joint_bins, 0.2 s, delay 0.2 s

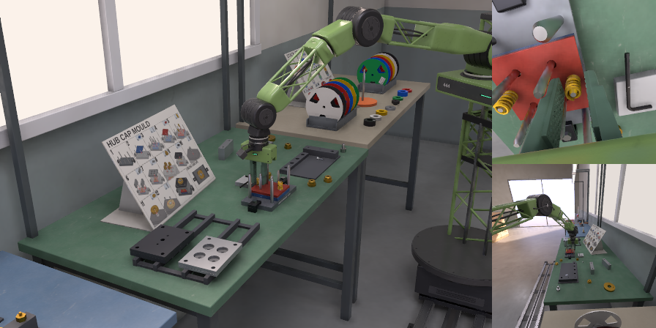R joints -4 74 53 0 53 -31, 1130 77 42, 1 0 -100, 57 -82 0, 26. Torso joints 816. Base. Camera 1905 1583 788, -40 -84 -37, -90 44 -2

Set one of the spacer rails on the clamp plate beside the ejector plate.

128 125 130 128 130 128 58 128 128 128 128
